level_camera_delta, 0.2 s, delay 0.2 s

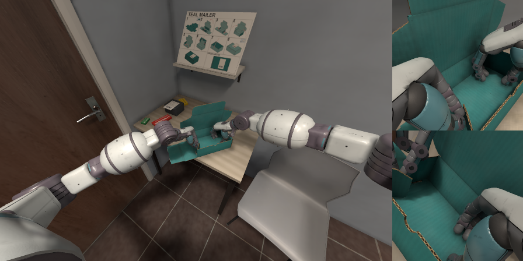R 146 625 574, -1 100 1, -68 -1 74, 37, tips 21 33 151, 29 92 154, 6 89 154. L 0 588 501, 44 90 -6, -13 -1 -99, 0, tips 20 -48 153, 26 -65 155, 9 -54 84. Base. Head 18 44. Camera 1427, 0 69 72, 100 0 0

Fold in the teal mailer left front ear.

R505528496497500497508t501493502i500499501m499502501 L518503501500500500501t502489496i502511496m500500500 B500500500
